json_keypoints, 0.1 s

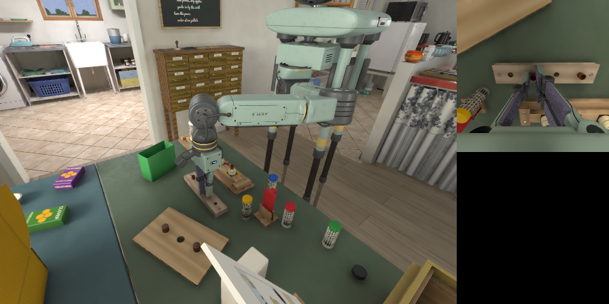R 772 65 39, 0 0 -100, -20 -98 0, 10. Camera 1077 440 472, -61 -58 -53, -70 72 1
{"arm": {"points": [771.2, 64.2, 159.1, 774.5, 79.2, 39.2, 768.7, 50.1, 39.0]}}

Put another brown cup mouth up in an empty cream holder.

{"arm": {"points": [767.2, 59.8, 176.1, 770.4, 73.8, 56.2, 765.0, 46.8, 56.0]}}
